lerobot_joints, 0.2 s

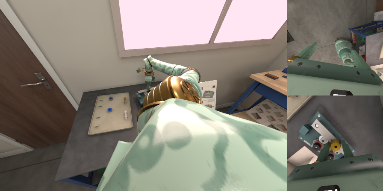R joints 131 118 -124 83 -139 106 111, 198 -694 115, 1 0 -100, 12 -99 0, 40. L joints 134 52 -110 88 159 -128 80, 467 335 424, 1 0 -100, 0 -100 0, 110. Torso joints 400. Base. Head -74 42. Camera 68 -80 593, 20 -71 -67, -96 -27 0
{"right_j1.pos": 131.4, "right_j2.pos": 117.7, "right_j3.pos": -124.2, "right_j4.pos": 83.2, "right_j5.pos": -139.4, "right_j6.pos": 105.6, "right_j7.pos": 110.6, "right_grip.pos": 36, "left_j1.pos": 133.9, "left_j2.pos": 51.6, "left_j3.pos": -110.4, "left_j4.pos": 87.8, "left_j5.pos": 158.8, "left_j6.pos": -128.0, "left_j7.pos": 80.1, "left_grip.pos": 100, "t1.pos": 399.8, "forward.pos": 0.0, "left.pos": 0.0, "turn_left.pos": 0.0, "pan.pos": -74.5, "tilt.pos": 42.4}

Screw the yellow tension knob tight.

{"right_j1.pos": 130.1, "right_j2.pos": 117.3, "right_j3.pos": -124.1, "right_j4.pos": 83.1, "right_j5.pos": -138.0, "right_j6.pos": 104.4, "right_j7.pos": 105.3, "right_grip.pos": 36, "left_j1.pos": 133.9, "left_j2.pos": 51.6, "left_j3.pos": -110.3, "left_j4.pos": 87.7, "left_j5.pos": 158.8, "left_j6.pos": -128.0, "left_j7.pos": 80.0, "left_grip.pos": 100, "t1.pos": 399.8, "forward.pos": 0.0, "left.pos": 0.0, "turn_left.pos": 0.0, "pan.pos": -74.5, "tilt.pos": 42.4}
